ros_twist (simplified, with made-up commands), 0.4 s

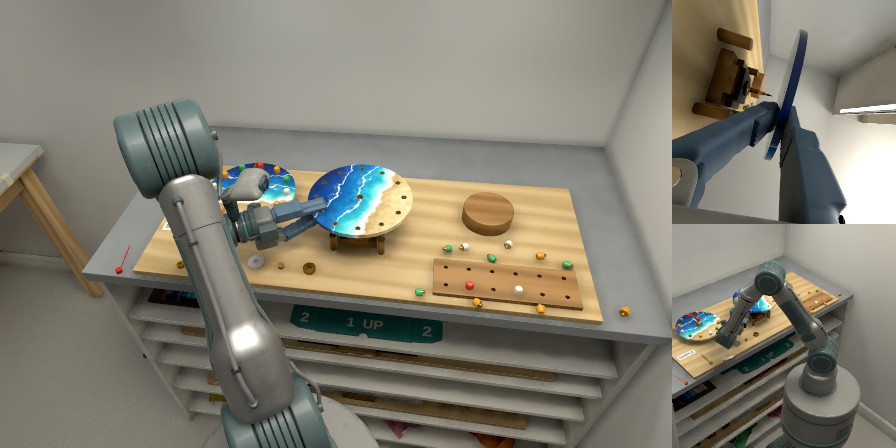R 487 46 125, 50 -87 1, -1 1 100, 9. Base. Camera -201 -171 789, 68 19 -71, 21 -98 -5

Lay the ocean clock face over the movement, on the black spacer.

twist: {linear: {x: 0.000, y: 0.001, z: -0.057}, angular: {x: -0.01, y: 0.01, z: 0.00}}
gripper: {position: 0.000}
cmd_vel: {linear: {x: 0.000, y: 0.000}, angular: {z: 0.000}}
